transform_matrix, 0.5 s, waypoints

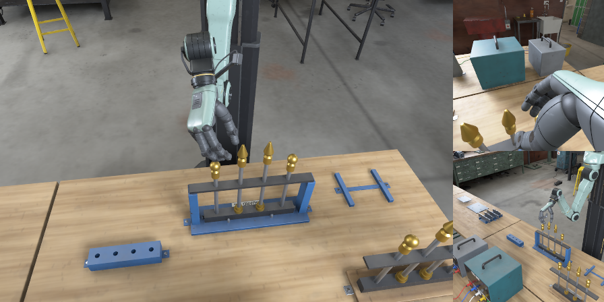R 576 83 311, 14 54 -83, 93 -35 -7, 38, tips 20 27 149, 31 85 150, 8 85 150, -13 48 80. Camera 1143 149 881, -69 -9 -72, -13 99 1
matrix: 0.330 0.934 0.140 0.576 0.768 -0.352 0.536 0.083 0.550 -0.069 -0.833 0.311; gripper: 0.038; thumb: 0.020 0.027 0.149; index: 0.031 0.085 0.150; middle: 0.008 0.085 0.150; ring: -0.013 0.048 0.080

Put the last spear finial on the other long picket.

matrix: 0.293 0.936 0.197 0.559 0.760 -0.353 0.546 0.057 0.580 -0.011 -0.814 0.344; gripper: 0.046; thumb: 0.020 0.022 0.149; index: 0.031 0.090 0.150; middle: 0.008 0.089 0.150
